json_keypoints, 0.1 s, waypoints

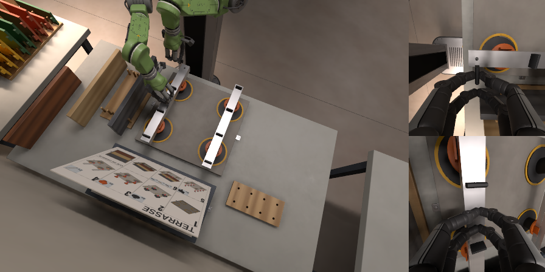R 486 100 918, 1 32 -95, 0 95 32, 0, tips 18 0 144, 18 9 146, -18 6 146, -18 -3 144. L 292 60 958, 0 0 -100, 100 1 0, 2, tips 19 9 146, 18 -9 146, -18 -4 145, -18 6 145. Base. Camera 852 389 1691, -33 -8 -94, -38 92 6
{"right": {"points": [485.0, 61.2, 1031.4, 485.7, 90.1, 914.5, 485.7, 109.1, 920.9], "thumb": [18.4, -0.5, 143.9], "index": [18.4, 8.6, 146.0], "middle": [-18.4, 6.3, 146.2], "ring": [-18.4, -2.9, 144.4]}, "left": {"points": [293.0, 59.5, 1078.1, 303.3, 60.0, 958.0, 281.6, 59.9, 958.1], "thumb": [18.8, 8.9, 145.9], "index": [18.4, -8.8, 145.9], "middle": [-18.4, -3.8, 145.2], "ring": [-18.4, 5.6, 145.4]}, "base": [0.0, 0.0, 0.000]}

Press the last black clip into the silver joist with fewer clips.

{"right": {"points": [485.0, 61.9, 1026.6, 484.8, 89.9, 909.5, 484.6, 108.9, 915.7], "thumb": [18.4, 20.4, 130.2], "index": [18.4, -27.8, 121.5], "middle": [-18.4, -31.7, 120.1], "ring": [-18.4, 29.6, 121.3]}, "left": {"points": [292.9, 58.8, 1078.7, 302.3, 59.3, 958.6, 282.3, 59.2, 958.8], "thumb": [18.7, -16.0, 131.2], "index": [18.4, 27.2, 122.1], "middle": [-18.4, 28.3, 122.0], "ring": [-18.4, -27.6, 122.1]}, "base": [0.0, -0.7, 0.000]}
